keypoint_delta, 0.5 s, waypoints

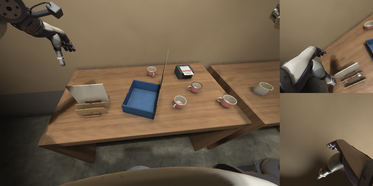R 646 93 523, 69 -44 58, -50 29 81, 96, tips 15 -12 123, 21 106 124, 4 106 125, -13 107 122, -28 104 102. L -313 230 411, 0 100 0, 10 0 -99, 96, tips 15 12 123, 21 -106 124, 4 -106 125, -13 -107 122, -28 -104 102. Base. Camera 1378, 0 76 65, 100 0 0

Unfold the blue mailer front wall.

R369531513495786497489665497t500500500 L500500500 B500500500
